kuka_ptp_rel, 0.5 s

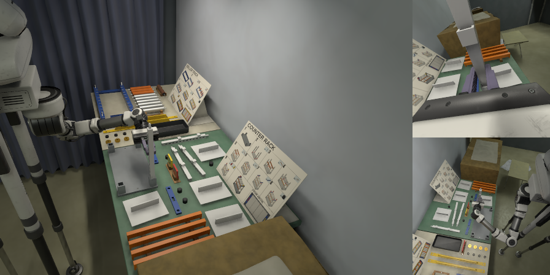R joints -91 53 91 122 57 71 64, 597 -56 196, 0 -97 -26, -100 0 1, 19. Torso joints 679. Base. Camera 394 -1014 908, 36 75 -55, 92 -40 6

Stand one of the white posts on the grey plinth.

PTP_REL {A1 -0.70, A2 -0.80, A3 1.61, A4 -0.76, A5 0.85, A6 0.21, A7 1.46}
GRIP(0.0)
